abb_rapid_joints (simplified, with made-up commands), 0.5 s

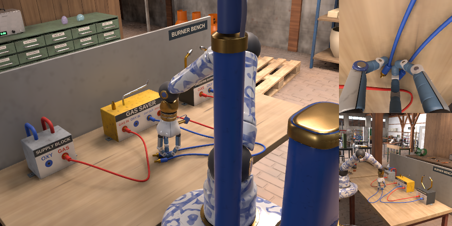R joints 65 46 59 114 -46 48 -130, 464 -122 15, 3 8 -100, -86 51 2, 11, tips 0 -27 146, 6 3 147, -7 3 147. Torso joints 487. Base. Camera -421 579 743, 69 -57 -44, -66 -75 -6
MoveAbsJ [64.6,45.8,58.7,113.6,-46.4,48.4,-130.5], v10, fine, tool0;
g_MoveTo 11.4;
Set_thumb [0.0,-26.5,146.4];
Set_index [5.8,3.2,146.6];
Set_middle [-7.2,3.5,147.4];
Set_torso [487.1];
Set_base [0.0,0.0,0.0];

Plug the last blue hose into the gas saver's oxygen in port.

MoveAbsJ [64.4,46.2,58.6,113.2,-46.2,48.8,-130.5], v10, fine, tool0;
g_MoveTo 0.0;
Set_thumb [0.0,-17.2,146.8];
Set_index [0.3,-0.1,146.4];
Set_middle [-0.2,0.1,146.8];
Set_base [-0.1,0.0,0.0];
